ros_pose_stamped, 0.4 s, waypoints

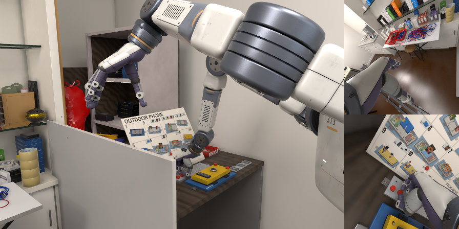R 443 -580 825, 0 1 -100, 73 -69 0, 3, tips 18 32 107, 19 58 107, 6 43 71, -10 40 63, -21 39 57. L 618 -93 1225, 0 0 -100, -100 0 0, 96, tips 15 12 123, 21 -106 124, 4 -106 125, -13 -107 122, -28 -104 102. Base. Camera 498 531 1311, -1 -98 -18, -100 1 -1
right_pose: {position: {x: 0.4426, y: -0.5800, z: 0.8247}, orientation: {x: -0.918, y: -0.395, z: -0.002, w: 0.003}}
right_gripper: {position: 0.0031}
right_thumb: {thumb_x: 0.0177, thumb_y: 0.0324, thumb_z: 0.1066}
right_index: {index_x: 0.0188, index_y: 0.0578, index_z: 0.1075}
right_middle: {middle_x: 0.0063, middle_y: 0.0432, middle_z: 0.0708}
right_ring: {ring_x: -0.0098, ring_y: 0.0402, ring_z: 0.0630}
right_little: {little_x: -0.0214, little_y: 0.0392, little_z: 0.0569}
left_pose: {position: {x: 0.6180, y: -0.0932, z: 1.2250}, orientation: {x: 0.707, y: -0.707, z: 0.000, w: 0.000}}
left_gripper: {position: 0.0960}
left_thumb: {thumb_x: 0.0150, thumb_y: 0.0120, thumb_z: 0.1231}
left_index: {index_x: 0.0211, index_y: -0.1056, index_z: 0.1242}
left_middle: {middle_x: 0.0040, middle_y: -0.1062, middle_z: 0.1253}
left_ring: {ring_x: -0.0126, ring_y: -0.1069, ring_z: 0.1215}
left_little: {little_x: -0.0282, little_y: -0.1044, little_z: 0.1022}
base: {forward: 0.0000, left: 0.0000, turn_left: 0.000}

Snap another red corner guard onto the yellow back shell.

right_pose: {position: {x: 0.4405, y: -0.5778, z: 0.8409}, orientation: {x: -0.918, y: -0.396, z: -0.002, w: 0.003}}
right_gripper: {position: 0.0000}
right_thumb: {thumb_x: 0.0176, thumb_y: 0.0367, thumb_z: 0.1046}
right_index: {index_x: 0.0193, index_y: 0.0527, index_z: 0.1061}
right_middle: {middle_x: 0.0063, middle_y: 0.0437, middle_z: 0.0688}
right_ring: {ring_x: -0.0098, ring_y: 0.0407, ring_z: 0.0608}
right_little: {little_x: -0.0214, little_y: 0.0402, little_z: 0.0553}
left_pose: {position: {x: 0.6181, y: -0.0932, z: 1.2250}, orientation: {x: 0.707, y: -0.707, z: 0.000, w: 0.000}}
base: {forward: 0.0000, left: -0.0001, turn_left: 0.000}
